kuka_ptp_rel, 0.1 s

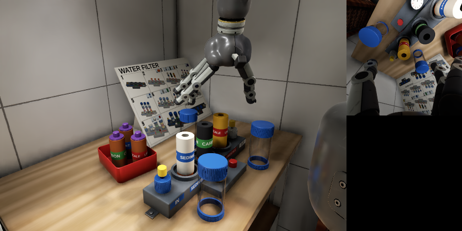R joints 22 23 29 124 -47 29 -44, 562 3 919, 26 -7 -96, 28 96 0, 146, tips 0 -85 179, 30 123 159, 0 84 180, -30 122 159. Torso joints 751. Camera 41 310 1081, 90 -28 -34, -31 -95 -3

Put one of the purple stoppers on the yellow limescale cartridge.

GRIP(152.3)
SET_thumb({thumb_x 0.0, thumb_y -1.4, thumb_z -0.8})
